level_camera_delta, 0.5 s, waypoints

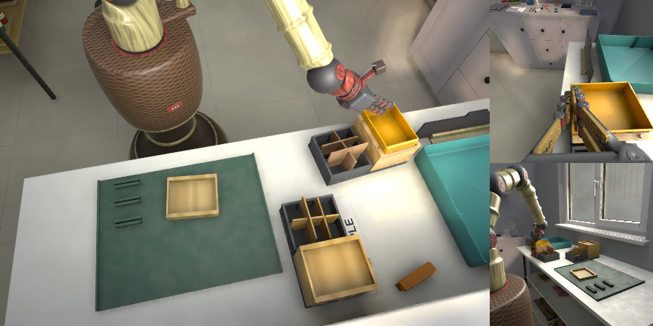R 385 733 572, 74 64 18, 28 -5 -96, 2. Camera 853, -1 88 47, 100 1 0

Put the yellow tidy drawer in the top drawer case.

R500512499502500501498
